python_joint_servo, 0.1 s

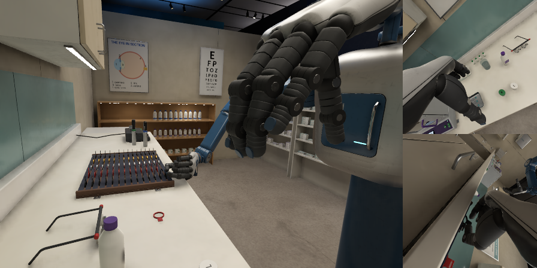R joints 62 85 -110 102 54 46 -79, 655 -493 56, 100 3 0, -3 100 -5, 8, tips 24 45 155, 25 88 157, 9 61 105, -14 57 93, -31 56 83. L joints 94 59 -69 128 71 -93 65, 630 236 372, 0 0 -100, -100 0 0, 136, tips 21 16 175, 30 -149 177, 6 -149 178, -18 -150 173, -40 -147 146. Torso joints 454. Camera 842 454 421, -35 -92 -19, -94 35 4
right.servo_j([1.076, 1.475, -1.923, 1.780, 0.944, 0.811, -1.386])
right.gripper.move(0.008)
right.move_thumb(0.024, 0.045, 0.155)
right.move_index(0.025, 0.088, 0.157)
right.move_middle(0.009, 0.061, 0.105)
right.move_ring(-0.014, 0.057, 0.093)
right.move_little(-0.031, 0.056, 0.083)
left.servo_j([1.635, 1.026, -1.212, 2.228, 1.248, -1.629, 1.139])
left.gripper.move(0.136)
left.move_thumb(0.021, 0.016, 0.175)
left.move_index(0.030, -0.149, 0.177)
left.move_middle(0.006, -0.149, 0.178)
left.move_ring(-0.018, -0.150, 0.173)
left.move_little(-0.040, -0.147, 0.146)
torso.move(0.454)

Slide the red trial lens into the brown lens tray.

right.servo_j([1.080, 1.511, -1.918, 1.818, 0.927, 0.788, -1.373])
right.gripper.move(0.012)
right.move_thumb(0.024, 0.042, 0.155)
right.move_index(0.025, 0.090, 0.157)
right.move_middle(0.009, 0.062, 0.106)
right.move_little(-0.030, 0.055, 0.084)
left.servo_j([1.635, 1.027, -1.211, 2.229, 1.248, -1.630, 1.139])
